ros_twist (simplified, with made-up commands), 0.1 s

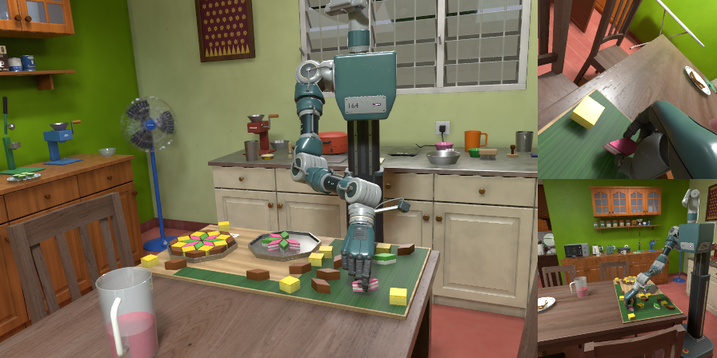R 618 44 794, 0 1 -100, 100 -5 0, 11, tips 15 28 124, 15 66 125, 6 43 72, -10 40 64, -21 39 58. Base. Camera 1658 109 1302, -94 -27 -22, -26 96 -6

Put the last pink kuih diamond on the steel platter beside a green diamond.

twist: {linear: {x: -0.082, y: -0.066, z: 0.088}, angular: {x: 0.00, y: 0.06, z: 0.26}}
gripper: {position: 0.008}
thumb: {thumb_x: 0.000, thumb_y: 0.000, thumb_z: 0.000}
index: {index_x: 0.000, index_y: 0.000, index_z: 0.000}
middle: {middle_x: 0.000, middle_y: 0.000, middle_z: 0.000}
ring: {ring_x: 0.000, ring_y: 0.000, ring_z: 0.000}
little: {little_x: 0.004, little_y: 0.000, little_z: -0.011}
cmd_vel: {linear: {x: 0.000, y: 0.000}, angular: {z: 0.00}}
